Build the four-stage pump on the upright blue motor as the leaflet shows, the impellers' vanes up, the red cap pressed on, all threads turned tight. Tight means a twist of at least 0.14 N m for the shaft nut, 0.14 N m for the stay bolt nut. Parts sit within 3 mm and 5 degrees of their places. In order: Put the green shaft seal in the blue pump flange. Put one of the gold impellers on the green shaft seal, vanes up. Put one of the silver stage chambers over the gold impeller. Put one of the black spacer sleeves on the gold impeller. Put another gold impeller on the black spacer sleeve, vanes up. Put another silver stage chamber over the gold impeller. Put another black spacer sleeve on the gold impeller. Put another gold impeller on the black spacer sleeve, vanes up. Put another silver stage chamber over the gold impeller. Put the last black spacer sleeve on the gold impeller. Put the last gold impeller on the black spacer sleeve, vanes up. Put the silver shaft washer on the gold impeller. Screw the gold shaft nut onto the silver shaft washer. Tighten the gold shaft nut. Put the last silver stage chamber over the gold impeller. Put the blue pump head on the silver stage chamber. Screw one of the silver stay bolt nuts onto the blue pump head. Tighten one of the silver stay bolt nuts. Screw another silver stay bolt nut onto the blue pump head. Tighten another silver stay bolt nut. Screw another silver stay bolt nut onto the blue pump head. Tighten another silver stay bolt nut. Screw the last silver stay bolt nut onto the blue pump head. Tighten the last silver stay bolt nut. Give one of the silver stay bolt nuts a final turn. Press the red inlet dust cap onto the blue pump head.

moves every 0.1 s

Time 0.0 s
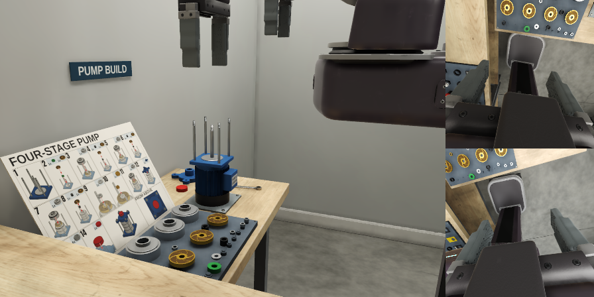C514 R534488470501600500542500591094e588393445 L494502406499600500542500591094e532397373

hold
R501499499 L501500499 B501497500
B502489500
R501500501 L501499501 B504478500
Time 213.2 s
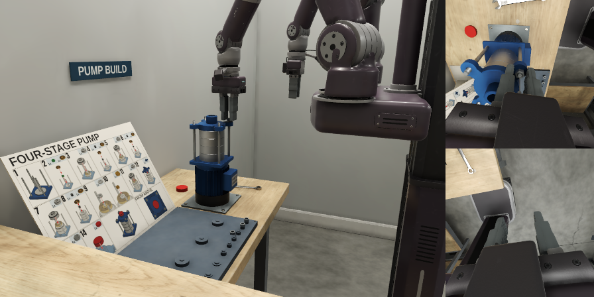C514 R568537575500600500537500593045e593420546 L506546520500600500591500459020e536440482

L501499499499444500500
L501499499500444500500
L501499498500444500500
L500499498499444500500
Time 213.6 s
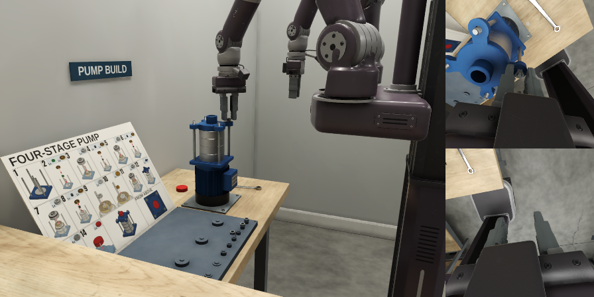C514 R568537575500600500537500593045e593420546 L506546520500600500591500541020e536440482

L500499499499444500500
L501499499500444501500
L501500499500444501500
L501500499500444500500
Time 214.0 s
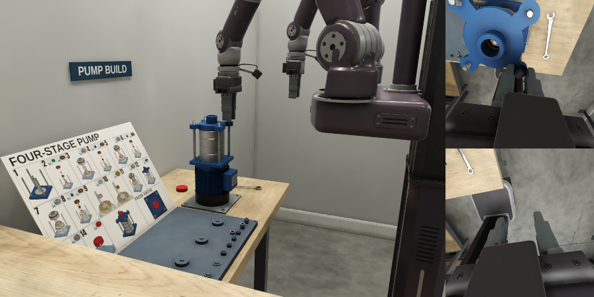C514 R568537575500600500537500593045e593420546 L506546520500600500531500595020e536440482

L501499499500444500500
L501499499500444500500
L501499499500444500500
L500499498500444500500
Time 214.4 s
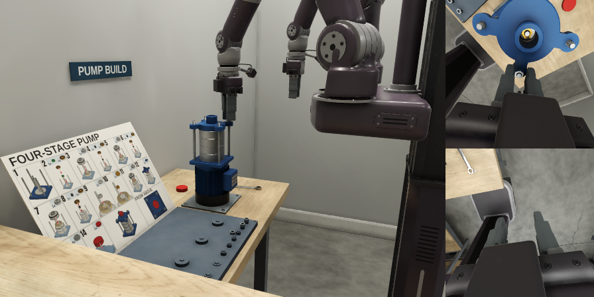C514 R568537575500600500537500593045e593420546 L506546520500600500450500587020e536440482

L500499498499444500500
L501499499499444500500
L501499499500448501500
L501499499500467501500
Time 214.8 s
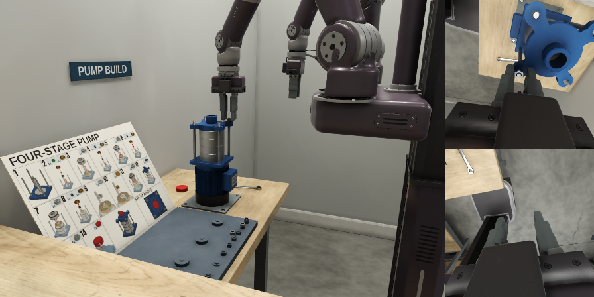C514 R568537575500600500537500593045e593420546 L506546520500600500403500524020e536440482

L501499499500488500500
hold
hold
L501500499500501500480
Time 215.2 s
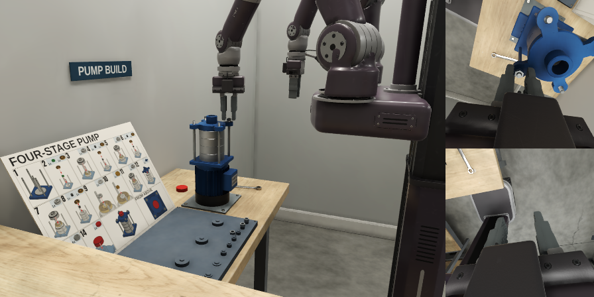C514 R568537575500600500537500593045e593420546 L506546520500600500401500513020e536440482

L501500499500504500500
L500499499501513500500
L500499499501524500500
L500499499500538500500
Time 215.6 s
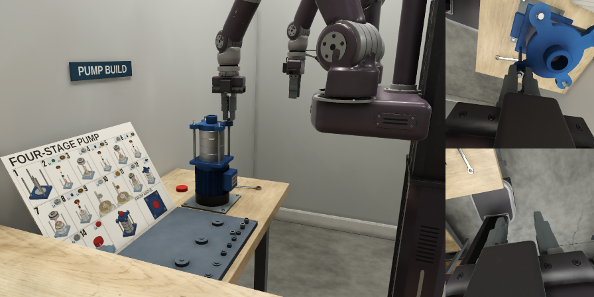C514 R568537575500600500537500593045e593420546 L506546520500600500404500526012e536440482

L500499499500550500500
L500499499501555500500
L500499499501556500500
L500499499501556500500
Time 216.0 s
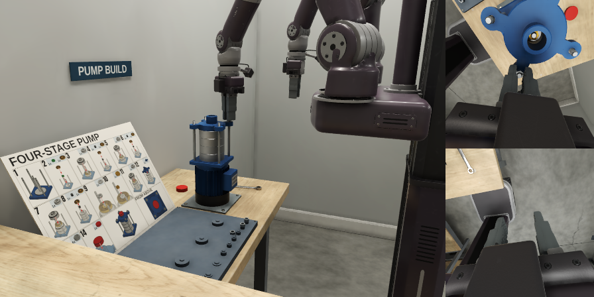C514 R568537575500600500537500593045e593420546 L506546520500600500455500589012e536440482

L500499499501556500500
L500499499500556500500
L500499499500556500500
L500499499501556500500
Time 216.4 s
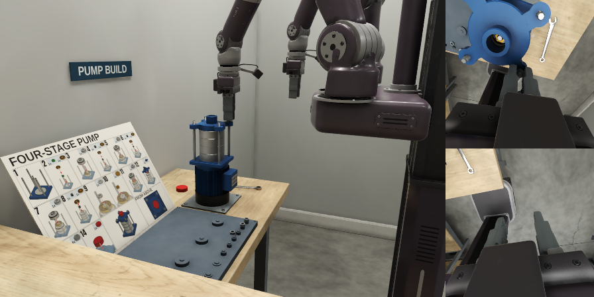C514 R568537575500600500537500593045e593420546 L506546520500600500536500593012e536440482

L500499499501556500500
L500500499500556500500
L500500499500556500500
L500500499501556500500
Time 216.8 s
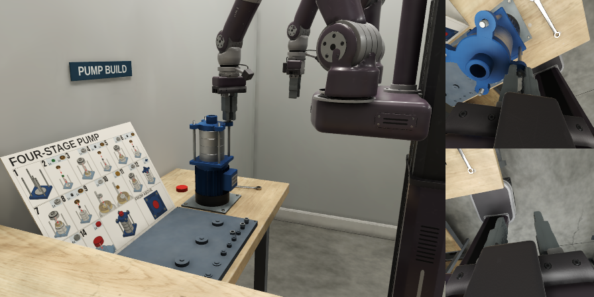C514 R568537575500600500537500593045e593420546 L506546520500600500593500535012e536440482

L500500499501556500500
L500500499500555500500
L500500499500556500500
L500500499500556500500
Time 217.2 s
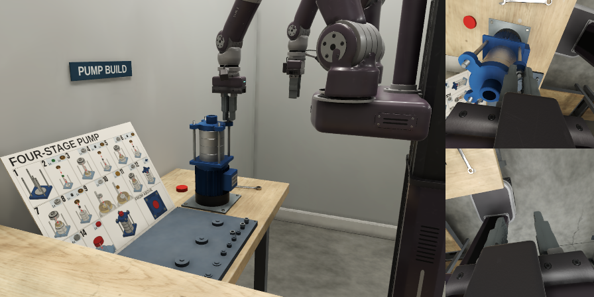C514 R568537575500600500537500593045e593420546 L506546520500600500589500455012e536440482

L500500499500556500500
L500500499501556499500
L500500499501556499500
L500500499501556500500
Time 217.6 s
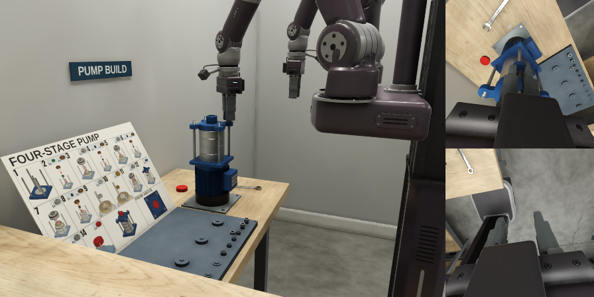C514 R568537575500600500537500593045e593420546 L506547520500600500526500404012e536440482

L500500499501556500500
L500500499501556500500
L500500499501552500500
L500500499501533500500
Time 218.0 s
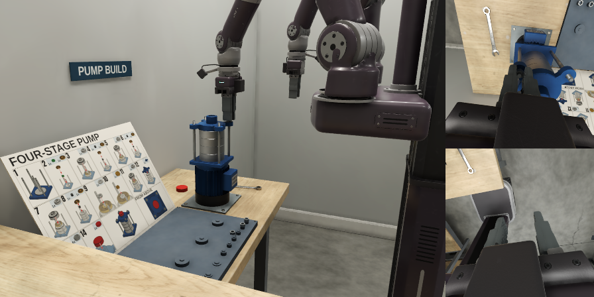C514 R568537575500600500537500593045e593420546 L506547520500600500456500410012e536440482

hold
hold
hold
L500499499500499500510
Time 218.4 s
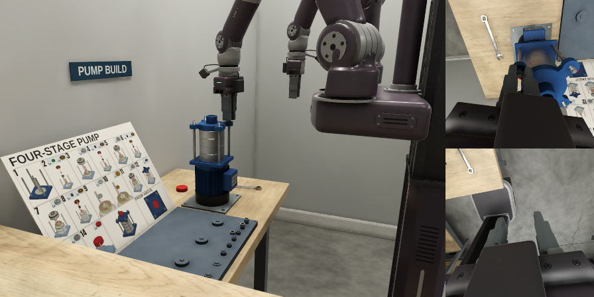C514 R568537575500600500537500593045e593420546 L506547520500600500439500421012e536440482

L500499499500496500508
L500500499500487500500
L501500499500477501500
L501499499500462501500
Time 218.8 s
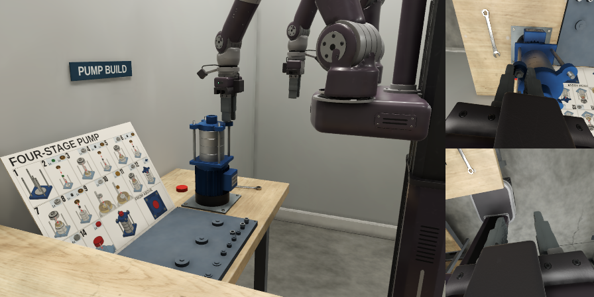C514 R568537575500600500537500593045e593420546 L506547520500600499450500413020e536440483

L501498499500450500500
L501499498500445500500
L501499498500444500500
L501499499499444500500
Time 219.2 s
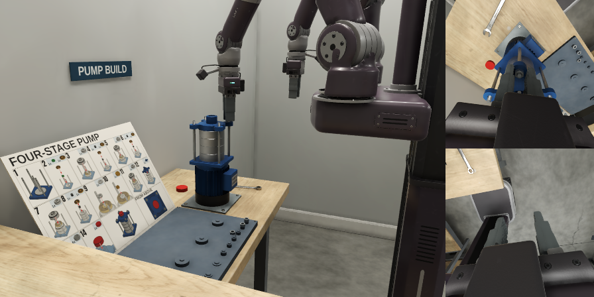C514 R568537575500600500537500593045e593420546 L506547520500600500531500405020e536440482

L501499499499444500500
L501500499499444501500
L500500499500444501500
L500499499500444500500
